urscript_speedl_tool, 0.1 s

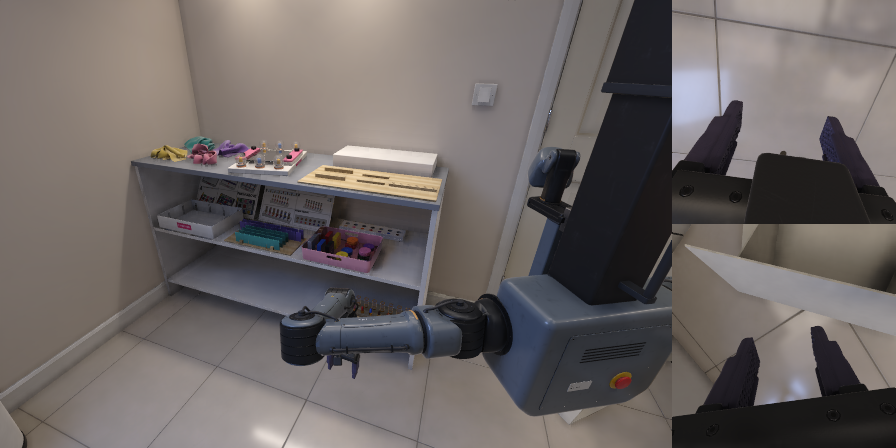R 882 959 995, -11 95 28, 66 28 -70, 50. L 33 915 766, 0 100 0, 92 0 -40, 76. Base. Camera 1239, 0 44 90, 100 -1 0

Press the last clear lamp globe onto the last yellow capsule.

speedl(in_tool([0.058, 0.028, 0.012, 0.11, -0.25, -0.64]), a=5) # right
rq_move(118) # right
speedl(in_tool([0.000, 0.000, 0.000, 0.00, 0.00, 0.00]), a=5) # left
rq_move(48) # left
set_base([0.000, 0.000, 0.00])
